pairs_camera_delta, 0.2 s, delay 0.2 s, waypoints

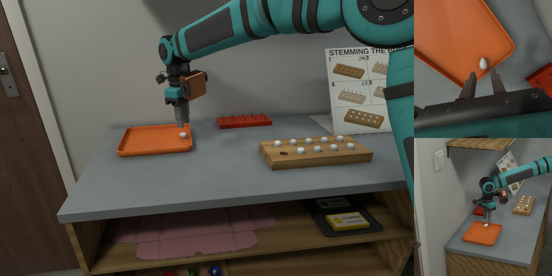R -79 -55 812, 5 90 43, 41 -41 81, 31. Camera 1155, -3 -90 -43

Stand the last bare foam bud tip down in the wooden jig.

position x=-5 y=+7 z=+7 rotation rx=+0.3 ry=+0.3 rz=+1.3 grip=-1
